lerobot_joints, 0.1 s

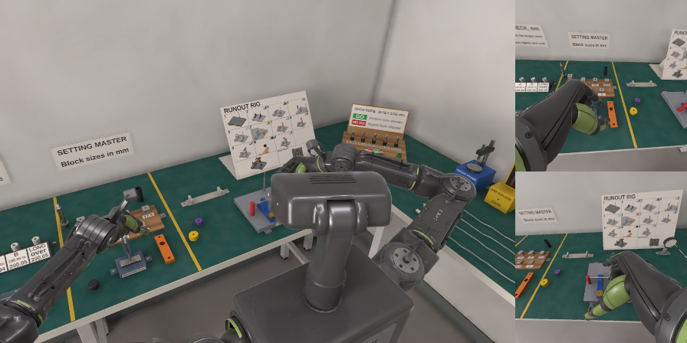R joints 109 75 -97 118 80 -48 79, 496 -226 204, 17 61 -77, 97 -26 0, 71, tips 15 -12 123, 15 104 124, 6 44 75, -10 40 66, -21 39 59. L joints 130 71 -122 119 81 -42 82, 495 223 204, 17 -61 -77, -97 -25 -1, 11, tips 15 -29 124, 15 -65 125, 7 -44 74, -10 -40 66, -21 -39 60. Torso joints 365. Base. Camera -269 303 882, 72 -40 -57, -48 -88 2
{"right_j1.pos": 108.8, "right_j2.pos": 74.7, "right_j3.pos": -97.3, "right_j4.pos": 118.1, "right_j5.pos": 80.1, "right_j6.pos": -48.4, "right_j7.pos": 78.9, "right_grip.pos": 74, "right_thumb_x.pos": 14.8, "right_thumb_y.pos": -12.3, "right_thumb_z.pos": 122.9, "right_index_x.pos": 15.4, "right_index_y.pos": 103.9, "right_index_z.pos": 124.3, "right_middle_x.pos": 6.2, "right_middle_y.pos": 43.5, "right_middle_z.pos": 74.5, "right_ring_x.pos": -9.6, "right_ring_y.pos": 40.3, "right_ring_z.pos": 65.9, "right_little_x.pos": -21.0, "right_little_y.pos": 39.2, "right_little_z.pos": 59.3, "left_j1.pos": 129.8, "left_j2.pos": 71.3, "left_j3.pos": -121.6, "left_j4.pos": 119.0, "left_j5.pos": 81.0, "left_j6.pos": -41.7, "left_j7.pos": 82.3, "left_grip.pos": 11, "left_thumb_x.pos": 14.7, "left_thumb_y.pos": -28.5, "left_thumb_z.pos": 124.1, "left_index_x.pos": 15.3, "left_index_y.pos": -65.0, "left_index_z.pos": 125.3, "left_middle_x.pos": 6.6, "left_middle_y.pos": -43.8, "left_middle_z.pos": 74.0, "left_ring_x.pos": -9.8, "left_ring_y.pos": -40.5, "left_ring_z.pos": 65.7, "left_little_x.pos": -21.5, "left_little_y.pos": -38.8, "left_little_z.pos": 59.5, "t1.pos": 364.5, "forward.pos": 0.0, "left.pos": 0.0, "turn_left.pos": 0.0}

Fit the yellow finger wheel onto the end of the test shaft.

{"right_j1.pos": 108.7, "right_j2.pos": 74.9, "right_j3.pos": -97.4, "right_j4.pos": 117.8, "right_j5.pos": 80.5, "right_j6.pos": -48.2, "right_j7.pos": 78.4, "right_grip.pos": 74, "right_thumb_x.pos": 15.1, "right_thumb_y.pos": -11.7, "right_thumb_z.pos": 123.1, "right_index_x.pos": 14.8, "right_index_y.pos": 105.4, "right_index_z.pos": 123.3, "right_middle_x.pos": 6.0, "right_middle_y.pos": 43.3, "right_middle_z.pos": 75.0, "right_ring_x.pos": -9.7, "right_ring_y.pos": 40.7, "right_ring_z.pos": 65.5, "right_little_x.pos": -21.2, "right_little_y.pos": 39.3, "right_little_z.pos": 58.9, "left_j1.pos": 129.8, "left_j2.pos": 70.9, "left_j3.pos": -121.5, "left_j4.pos": 119.0, "left_j5.pos": 80.7, "left_j6.pos": -41.8, "left_j7.pos": 82.8, "left_grip.pos": 12, "left_thumb_x.pos": 14.6, "left_thumb_y.pos": -29.0, "left_thumb_z.pos": 124.4, "left_index_x.pos": 14.9, "left_index_y.pos": -65.0, "left_index_z.pos": 125.4, "left_middle_x.pos": 6.6, "left_middle_y.pos": -43.7, "left_middle_z.pos": 73.4, "left_ring_x.pos": -9.8, "left_ring_y.pos": -40.6, "left_ring_z.pos": 65.4, "left_little_x.pos": -21.3, "left_little_y.pos": -38.9, "left_little_z.pos": 59.6, "t1.pos": 364.5, "forward.pos": -5.3, "left.pos": 11.5, "turn_left.pos": 0.0}
